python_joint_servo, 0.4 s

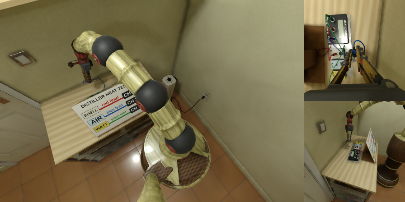R joints -9 47 18 58 19 58 89, 771 201 167, -3 27 -96, 100 1 -3, 12. Torso joints 286. Base. Camera 32 159 957, 35 -27 -90, -60 -80 1
arm.servo_j([-0.164, 0.819, 0.307, 1.017, 0.326, 1.005, 1.549])
arm.gripper.move(0.012)
torso.move(0.286)
base.move(0.000, 0.000, 0.000)

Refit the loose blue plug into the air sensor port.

arm.servo_j([-0.027, 0.863, 0.308, 0.997, 0.568, 1.230, 1.236])
arm.gripper.move(0.000)
